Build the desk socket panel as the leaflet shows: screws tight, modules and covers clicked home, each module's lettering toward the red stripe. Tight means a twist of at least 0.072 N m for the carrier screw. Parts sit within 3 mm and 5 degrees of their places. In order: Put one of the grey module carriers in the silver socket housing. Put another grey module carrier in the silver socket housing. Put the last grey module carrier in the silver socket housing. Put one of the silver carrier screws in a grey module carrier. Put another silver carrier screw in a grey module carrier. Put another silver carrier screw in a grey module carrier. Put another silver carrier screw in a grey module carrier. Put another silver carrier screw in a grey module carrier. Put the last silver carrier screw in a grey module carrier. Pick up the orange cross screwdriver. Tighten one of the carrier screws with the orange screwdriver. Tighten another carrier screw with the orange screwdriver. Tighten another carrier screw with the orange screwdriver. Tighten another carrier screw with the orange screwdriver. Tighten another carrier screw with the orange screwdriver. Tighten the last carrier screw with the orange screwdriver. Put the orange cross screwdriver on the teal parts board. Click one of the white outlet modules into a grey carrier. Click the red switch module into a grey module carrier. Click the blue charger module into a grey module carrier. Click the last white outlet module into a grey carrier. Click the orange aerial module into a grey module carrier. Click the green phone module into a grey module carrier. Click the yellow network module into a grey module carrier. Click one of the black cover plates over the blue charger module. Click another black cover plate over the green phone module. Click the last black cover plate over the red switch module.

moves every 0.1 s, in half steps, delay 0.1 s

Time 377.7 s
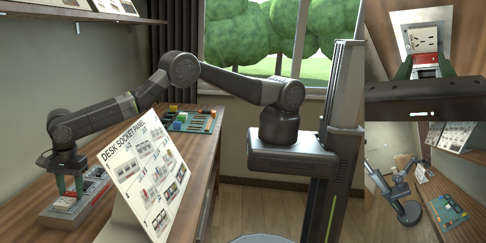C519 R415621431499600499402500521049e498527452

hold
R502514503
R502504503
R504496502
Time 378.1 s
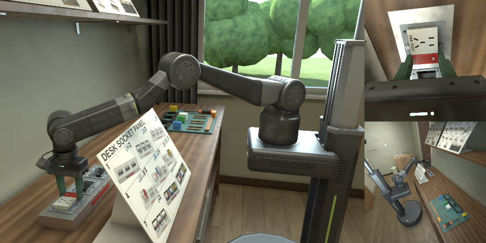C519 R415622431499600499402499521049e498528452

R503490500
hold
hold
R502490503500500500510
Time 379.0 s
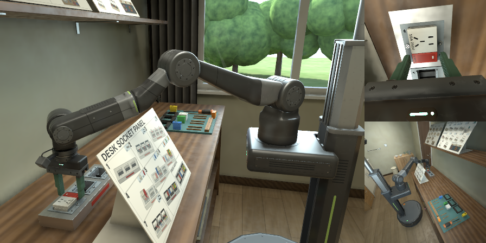C519 R415621431499600499402499521059e499526452

R503502500
hold
R503498500
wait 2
R502486503500500500503
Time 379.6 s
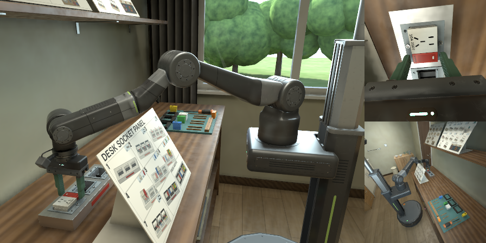C519 R415621431500600500402500521059e499526452

R506472511
R516464548
R529466588
R538476617
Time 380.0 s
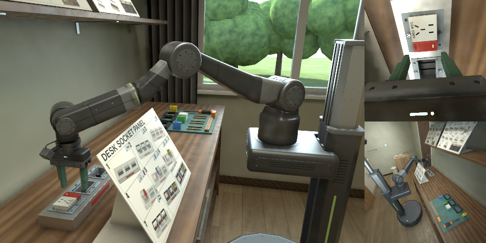C519 R417616438499600500402500521062e500520455

R543490628
R544498630
R544498630
R547498630
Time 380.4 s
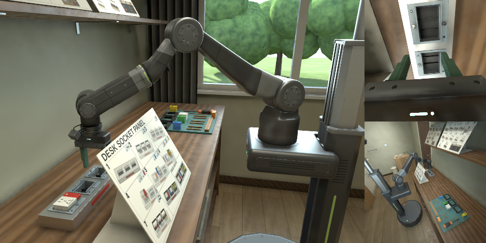C519 R426614466499600499402500521062e502503469

R548500629
R550500628
R550500628
R551500630
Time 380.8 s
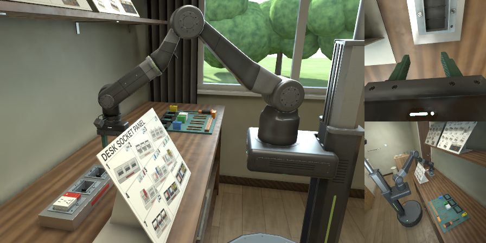C519 R437614494499600499402500521062e505494484

R553500628
R556500626
R556500623
R559502624
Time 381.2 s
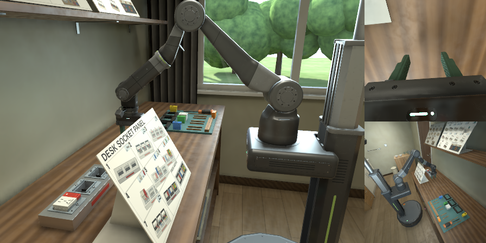C519 R448615522499600499402500521062e508488500

R559502624
R561502622
R562502621
R562504621
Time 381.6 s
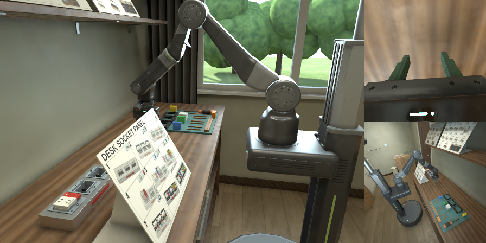C519 R461615549499600499402500521062e512486517

R562504621
R564504620
R564502620
R564502620
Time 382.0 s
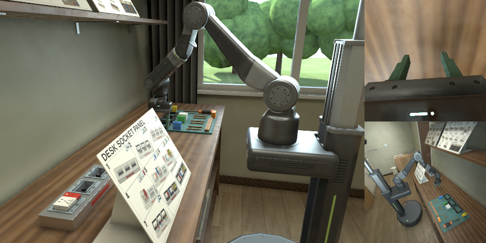C519 R475617576500600499402500521062e518487534

R562502618
R563504616
R558504609
R545502582
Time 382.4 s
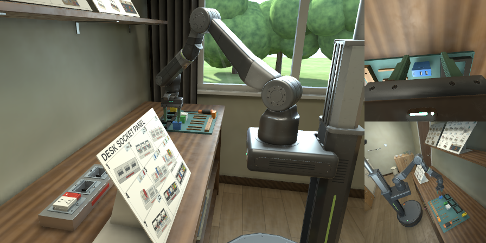C519 R488618603499600499402500521062e525490550

R529500551
R513498523
hold
hold
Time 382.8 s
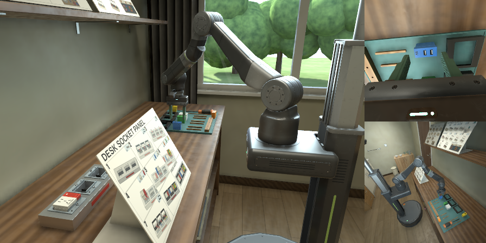C519 R493618613500600499402500521062e529493558

hold
hold
R502498496
R501498494
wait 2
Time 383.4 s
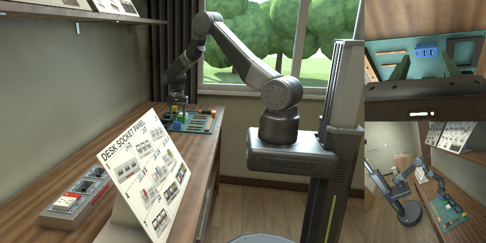C519 R493618613500600499402500521062e529493557

hold
R500512497502500499500
R499524496
R499528496
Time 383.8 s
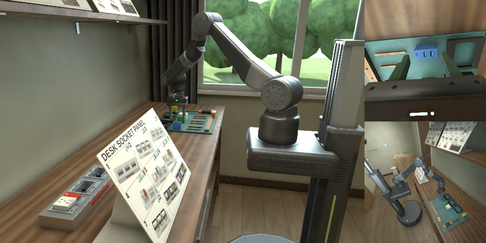C519 R493620612500600500402500521062e528494558

R500522497
hold
hold
R500498497
